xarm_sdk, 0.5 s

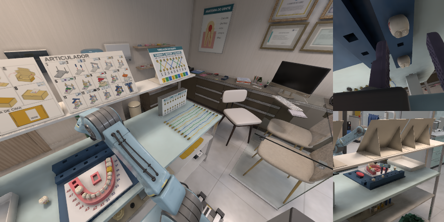R 695 74 101, 17 -31 -94, 99 1 17, 41. Base. Camera 5 124 696, 61 -57 -56, -68 -73 0
arm.set_servo_cartesian([694.9, 74.4, 101.2, 169.7, 17.7, 87.7])
arm.set_gripper_position(482)
base.move(0.0, 0.0, 0.0)

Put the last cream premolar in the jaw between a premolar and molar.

arm.set_servo_cartesian([701.6, 75.7, 76.0, 177.0, 17.2, 90.5])
arm.set_gripper_position(300)
base.move(0.0, 0.1, 0.0)
